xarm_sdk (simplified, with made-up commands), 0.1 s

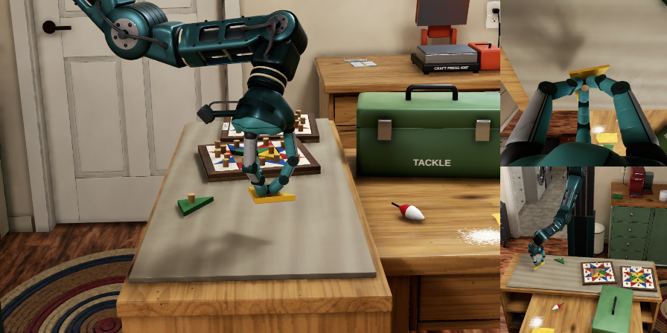R 513 -225 991, 0 0 -100, 51 86 0, 8, tips 0 -10 152, 12 7 152, -11 6 152. Base. Camera 524 -1511 1407, -3 96 -29, 100 2 -3
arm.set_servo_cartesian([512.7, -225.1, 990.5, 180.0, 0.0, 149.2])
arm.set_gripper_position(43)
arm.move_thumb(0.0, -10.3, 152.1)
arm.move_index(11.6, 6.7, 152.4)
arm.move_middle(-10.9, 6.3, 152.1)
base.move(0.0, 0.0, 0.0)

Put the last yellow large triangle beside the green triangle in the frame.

arm.set_servo_cartesian([505.4, -173.8, 989.6, 180.0, 0.0, 166.7])
arm.set_gripper_position(0)
arm.move_thumb(0.0, -3.7, 148.9)
arm.move_index(3.2, 2.1, 148.0)
arm.move_middle(-3.6, 2.2, 148.3)
base.move(0.1, 0.0, 0.0)
